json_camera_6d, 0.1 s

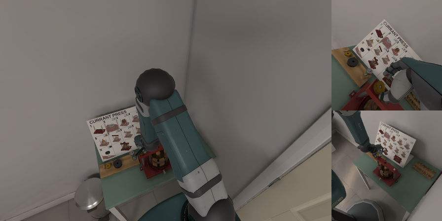R -139 218 911, 0 69 73, -53 -61 58, 45, tips 7 17 123, 24 78 126, 6 78 125. Base. Camera 1014, 0 -69 -72
{"arm": {"position": [-0.139, 0.218, 0.911], "rotation": [-0.846, 0.387, -0.368, -0.534, -0.614, 0.581], "gripper": 0.045, "thumb": [0.007, 0.017, 0.123], "index": [0.024, 0.078, 0.126], "middle": [0.006, 0.078, 0.125]}, "base": [0.000, 0.000, 0.000]}

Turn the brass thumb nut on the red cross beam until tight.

{"arm": {"position": [-0.156, 0.224, 0.905], "rotation": [-0.827, 0.408, -0.388, -0.563, -0.601, 0.568], "gripper": 0.050, "thumb": [0.014, 0.012, 0.124], "index": [0.024, 0.078, 0.126], "middle": [0.006, 0.078, 0.125]}, "base": [0.000, 0.000, 0.001]}
